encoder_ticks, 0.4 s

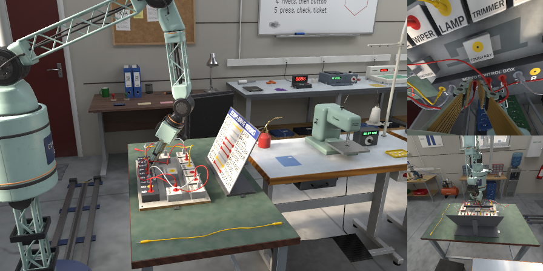R joints 1 62 112 -160 -35 5, 563 54 886, -45 21 -87, -43 -90 1, 20. Torso joints 346. Base. Camera 489 -1459 1556, 20 92 -34, 98 -21 0
2063,2751,3326,227,1645,2101,20,346,0,0,2048

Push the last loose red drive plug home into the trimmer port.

2066,2739,3322,218,1630,2109,20,346,0,0,2048
